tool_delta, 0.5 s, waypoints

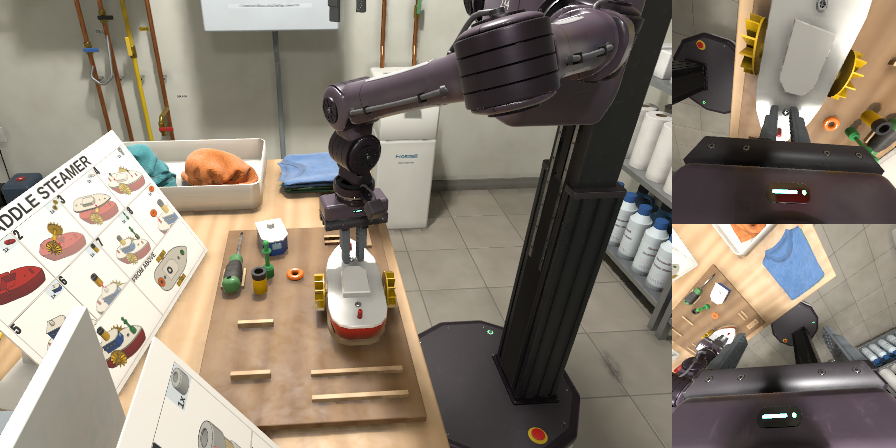R 26 178 1105, 0 100 0, 47 0 88, 110. L 30 534 742, 0 100 0, -97 0 -26, 16. Base. Camera 615, 0 53 85, 100 0 0

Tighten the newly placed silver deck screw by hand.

R500500500 L500500500500500382500 B499499500
